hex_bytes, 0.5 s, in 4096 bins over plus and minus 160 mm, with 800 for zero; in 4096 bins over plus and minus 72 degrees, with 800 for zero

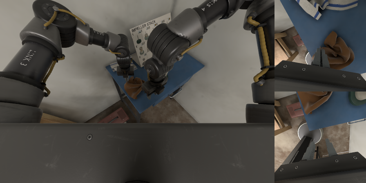R 80 445 218, 3 100 -5, 81 0 59, 35. L -79 577 413, -1 100 1, 100 1 3, 3. Base. Head 0 62. Camera 1441, 0 88 47, 100 0 0

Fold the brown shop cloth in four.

8257739797FB8F2801AD69067C04C381B837667F75800800800800800
